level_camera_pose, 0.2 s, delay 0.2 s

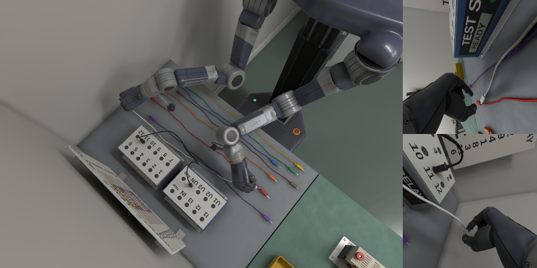R -352 957 478, -57 76 33, -68 -20 -70, 0, tips 18 36 124, 19 57 126, 7 45 62, -10 43 56, -22 42 51. L 148 1034 156, 69 68 -23, 31 0 95, 9, tips 13 -30 124, 17 -64 126, 6 -44 74, -10 -40 66, -22 -39 60. Base. Camera 1082, -4 94 34, 100 5 0
R412739370443576533432480430000t500500500i500500500m500500500r500500500l500500500 L537759289569568477531500595009t500500500i500500500m500500500r500500500l500500500 B500500500

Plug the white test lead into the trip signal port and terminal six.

Rt503517494i501482493l501500500 L537760289570568478530500595009t501500501i498500499m500500499
